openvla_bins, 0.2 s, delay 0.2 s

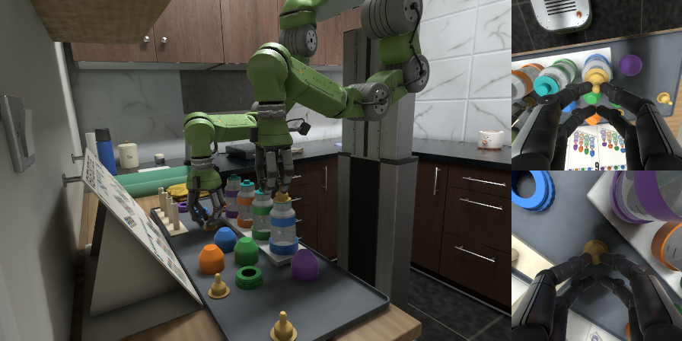R -137 138 847, 5 97 22, 96 1 -29, 8, tips 18 -13 147, 18 11 147, -18 12 146, -18 -10 147. L 40 36 658, 5 97 22, 32 19 -93, 8, tips 18 11 147, 18 -13 147, -18 -8 146, -18 7 146. Base. Camera 354, -5 -97 -22

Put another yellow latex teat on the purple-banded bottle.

127 117 125 128 128 128 15 128 128 128 128 128 128 128 125 128 128 129 128 127 114 122 128 131 129 49 128 133 128 128 124 128 128 122 129 128 134 129 128 128 128
